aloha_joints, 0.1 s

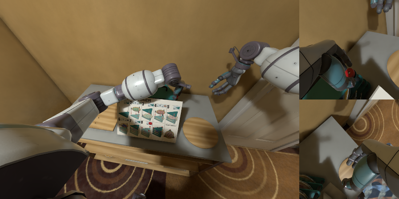R joints 93 40 -81 79 93 -94 102, 748 -171 290, -34 63 -70, 30 -63 -71, 44, tips 22 26 153, 30 90 154, 6 90 154. L joints 61 34 -54 113 36 -87 49, 668 46 220, -1 -2 -100, -98 20 0, 36, tips 21 -30 153, 30 -86 155, 6 -86 154. Torso joints 556. Base. Head 22 46. Camera 120 31 708, 65 26 -72, 37 -93 0
[1.061, 0.593, -0.942, 1.978, 0.629, -1.512, 0.849, 0.31, 0.021, -0.030, 0.153, 0.030, -0.086, 0.155, 0.006, -0.086, 0.154, 1.628, 0.697, -1.406, 1.378, 1.618, -1.640, 1.779, 0.37, 0.022, 0.026, 0.153, 0.030, 0.090, 0.154, 0.006, 0.090, 0.154, 0.556, 0.000, 0.000, 0.000, 0.384, 0.798]

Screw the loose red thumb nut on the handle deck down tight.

[1.075, 0.563, -0.970, 1.986, 0.535, -1.618, 1.007, 0.31, 0.022, -0.029, 0.153, 0.031, -0.087, 0.155, 0.006, -0.087, 0.155, 1.629, 0.696, -1.406, 1.380, 1.618, -1.641, 1.781, 0.37, 0.022, 0.026, 0.153, 0.030, 0.090, 0.155, 0.006, 0.091, 0.154, 0.556, 0.000, 0.000, 0.000, 0.383, 0.798]
